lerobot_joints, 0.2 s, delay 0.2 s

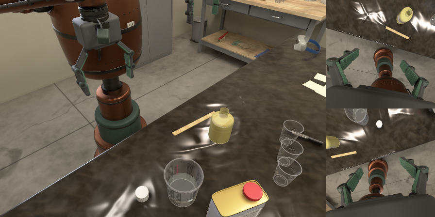R joints 83 69 -64 95 -80 98 -132, 519 -248 328, 0 0 -100, -7 -100 0, 124. L joints 97 71 -72 103 -72 97 -126, 468 207 391, 2 1 -100, 1 -100 -1, 135. Torso joints 538. Camera 1006 -470 673, -57 49 -66, 66 75 -1
{"right_j1.pos": 82.7, "right_j2.pos": 69.1, "right_j3.pos": -64.5, "right_j4.pos": 94.9, "right_j5.pos": -80.4, "right_j6.pos": 97.8, "right_j7.pos": -131.5, "right_grip.pos": 90, "left_j1.pos": 96.6, "left_j2.pos": 70.9, "left_j3.pos": -72.1, "left_j4.pos": 102.6, "left_j5.pos": -71.7, "left_j6.pos": 97.1, "left_j7.pos": -125.5, "left_grip.pos": 98, "t1.pos": 538.1}

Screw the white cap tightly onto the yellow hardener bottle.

{"right_j1.pos": 80.8, "right_j2.pos": 63.6, "right_j3.pos": -68.0, "right_j4.pos": 81.2, "right_j5.pos": -84.9, "right_j6.pos": 93.9, "right_j7.pos": -104.8, "right_grip.pos": 61, "left_j1.pos": 94.5, "left_j2.pos": 63.1, "left_j3.pos": -75.7, "left_j4.pos": 106.9, "left_j5.pos": -87.9, "left_j6.pos": 88.3, "left_j7.pos": -111.7, "left_grip.pos": 91, "t1.pos": 538.0}
